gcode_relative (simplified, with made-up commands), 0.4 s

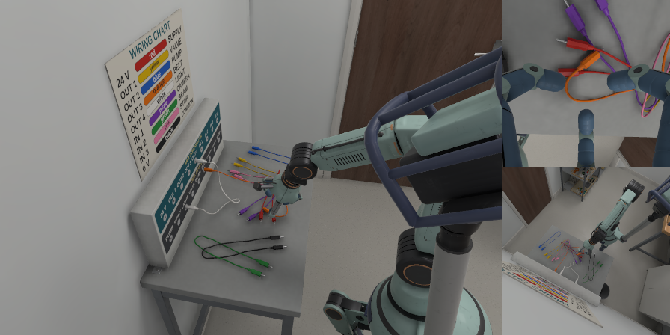R 404 -17 67, 36 -15 -92, 8 -98 19, 46, tips 0 -31 132, 27 15 133, -27 15 133. Base. Camera 131 664 829, 35 -68 -64, -89 -45 -2

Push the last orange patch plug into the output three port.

G91 G1 X33.1 Y-2.3 Z-12.0 A10.2 B4.0 C3.0 S67.7
M100 (thumb) 0.0 -11.3 11.4
M100 (index) 9.1 5.2 11.3
M100 (middle) -9.7 4.9 11.3
